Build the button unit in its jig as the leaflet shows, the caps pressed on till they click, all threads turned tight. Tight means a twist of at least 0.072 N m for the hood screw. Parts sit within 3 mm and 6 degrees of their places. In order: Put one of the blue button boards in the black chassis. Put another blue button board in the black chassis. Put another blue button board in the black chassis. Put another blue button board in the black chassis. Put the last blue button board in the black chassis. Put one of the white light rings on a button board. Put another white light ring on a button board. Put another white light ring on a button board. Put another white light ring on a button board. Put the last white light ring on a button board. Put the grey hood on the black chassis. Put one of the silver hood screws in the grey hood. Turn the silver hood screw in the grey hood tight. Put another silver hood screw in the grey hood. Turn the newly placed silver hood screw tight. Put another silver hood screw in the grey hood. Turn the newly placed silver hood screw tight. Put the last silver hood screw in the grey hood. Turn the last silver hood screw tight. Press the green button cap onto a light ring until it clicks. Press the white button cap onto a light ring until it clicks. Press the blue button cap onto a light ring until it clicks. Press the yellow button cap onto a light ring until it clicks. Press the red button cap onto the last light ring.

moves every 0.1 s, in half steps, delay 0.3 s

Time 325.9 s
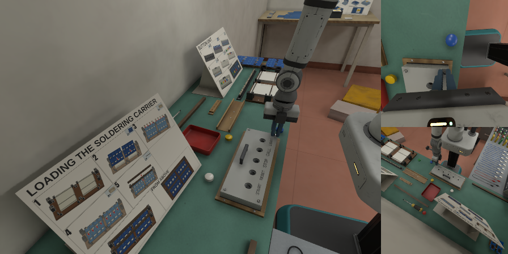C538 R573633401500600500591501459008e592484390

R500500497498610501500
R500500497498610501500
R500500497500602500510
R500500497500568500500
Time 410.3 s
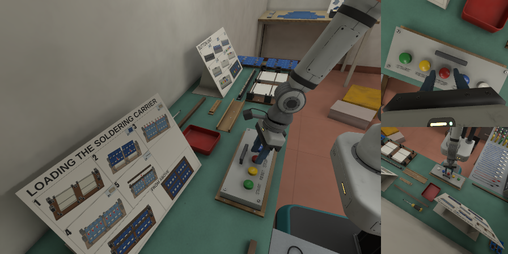C538 R546629370475597501501499600044e610493364

R500440500
R500454500
R500472500
R498484501
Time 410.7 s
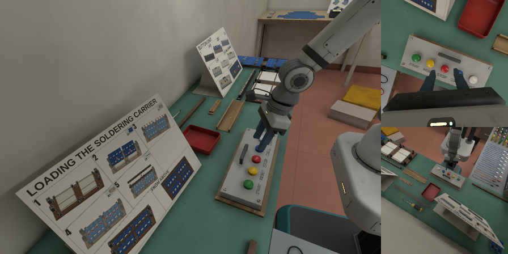C538 R546613370474597501501499600044e625489363

hold
R500498500
hold
hold
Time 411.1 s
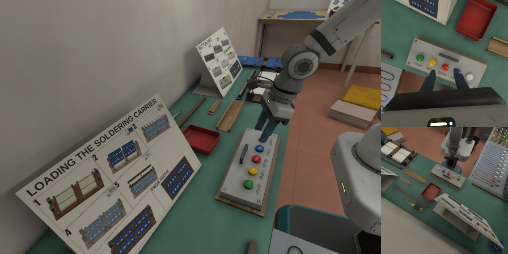C538 R546605370474597501501499600044e631488362

hold
hold
hold
hold
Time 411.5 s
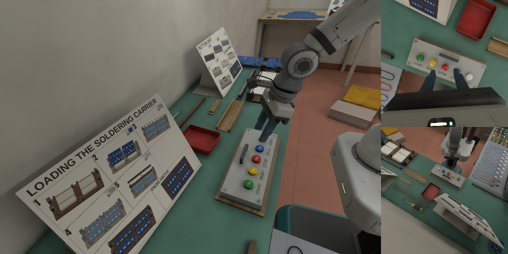C538 R546605370475597501501499600044e631488362

hold
hold
hold
hold
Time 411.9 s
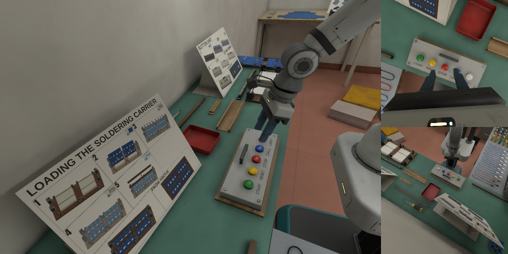C538 R546605370475597501501499600044e631488362

done
